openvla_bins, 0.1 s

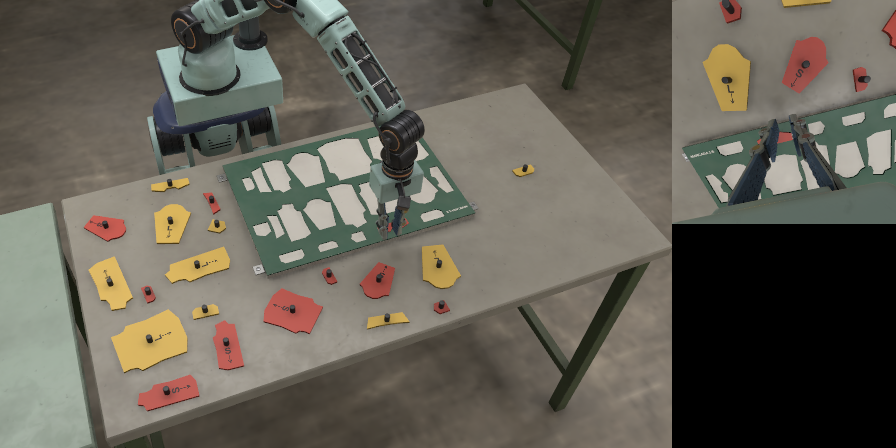R 121 8 1539, -2 66 75, -93 27 -25, 21. Base. Camera 1222, 2 -66 -76

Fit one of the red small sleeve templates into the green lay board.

123 142 117 128 126 126 55 128 128 128
